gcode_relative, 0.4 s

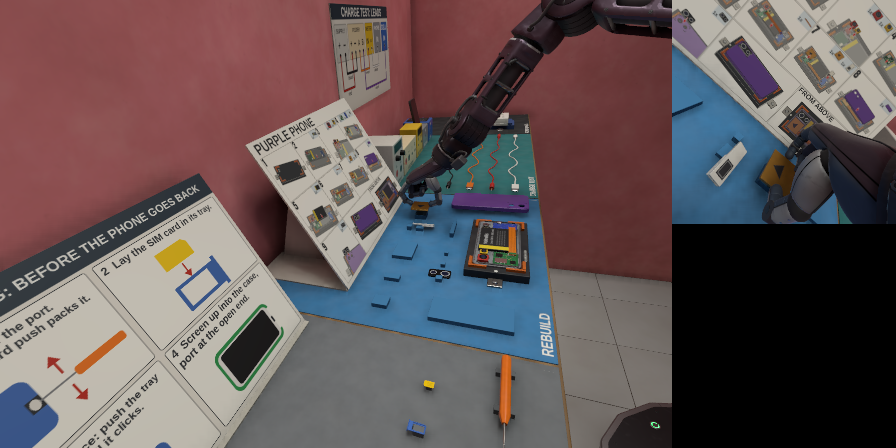R 235 -666 829, 0 -1 -100, 50 -87 1, 22, tips 14 15 91, 14 62 92, 6 37 56, -8 33 51, -18 33 45. Base. Camera 828 -134 1201, -49 -75 -45, -79 60 -12

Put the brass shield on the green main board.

G91 G1 X5.3 Y19.8 Z6.7 A0.0 B0.0 C0.0 S7.2
M100 (middle) 0.0 1.0 -1.3
M100 (ring) 0.1 1.3 -1.5
M100 (little) -0.5 2.0 -2.0
